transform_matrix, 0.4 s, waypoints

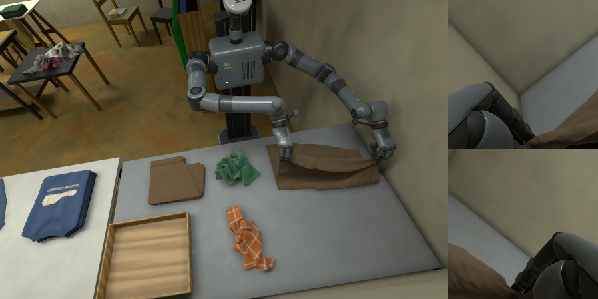R 641 113 197, 31 0 -95, 95 1 31, 0, tips 17 35 124, 24 50 125, 6 51 124, -13 48 121. L 695 525 131, 32 1 -95, -95 -2 -32, 1, tips 16 -33 124, 24 -51 125, 6 -52 126, -13 -48 121. Base. Camera 1096 -153 999, -57 -1 -82, 14 98 -10
right matrix: -0.013 0.951 0.310 0.641 1.000 0.013 0.000 0.113 -0.004 0.310 -0.951 0.197; gripper: 0.000; thumb: 0.017 0.035 0.124; index: 0.024 0.050 0.125; middle: 0.006 0.051 0.124; ring: -0.013 0.048 0.121
left matrix: 0.020 -0.949 0.315 0.695 -1.000 -0.016 0.014 0.525 -0.008 -0.315 -0.949 0.131; gripper: 0.001; thumb: 0.016 -0.033 0.124; index: 0.024 -0.051 0.125; middle: 0.006 -0.052 0.126; ring: -0.013 -0.048 0.121
base: 0.000 0.000 0.000

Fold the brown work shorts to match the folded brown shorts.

right matrix: 0.005 0.938 0.345 0.612 1.000 -0.002 -0.008 0.114 -0.007 0.345 -0.938 0.173; thumb: 0.022 0.072 0.106; index: 0.022 0.028 0.114; middle: 0.006 0.040 0.118
left matrix: 0.021 -0.937 0.349 0.681 -1.000 -0.018 0.011 0.525 -0.003 -0.349 -0.937 0.118; gripper: 0.000; thumb: 0.022 -0.073 0.105; index: 0.022 -0.028 0.114; middle: 0.006 -0.039 0.119; ring: -0.012 -0.048 0.121
